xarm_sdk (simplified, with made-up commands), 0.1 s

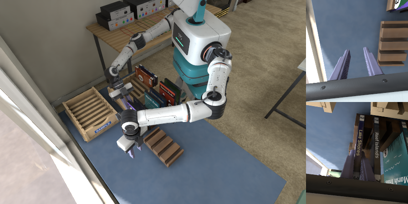R 489 191 885, -25 64 -73, -93 -37 0, 14. L 538 440 928, 0 0 -100, -85 -52 0, 38. Base. Camera 565 794 1693, -20 -61 -77, -95 32 -1
right.set_servo_cartesian([489.1, 191.5, 884.8, -179.6, 43.0, -68.1])
right.set_gripper_position(91)
left.set_servo_cartesian([537.5, 439.8, 927.9, -180.0, 0.0, -58.6])
left.set_gripper_position(253)
base.move(0.0, 0.0, 0.0)

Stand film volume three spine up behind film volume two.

right.set_servo_cartesian([489.1, 191.5, 890.8, -179.5, 43.0, -68.1])
right.set_gripper_position(65)
left.set_servo_cartesian([537.6, 439.8, 928.0, -180.0, 0.0, -58.6])
base.move(0.1, 0.0, 0.0)
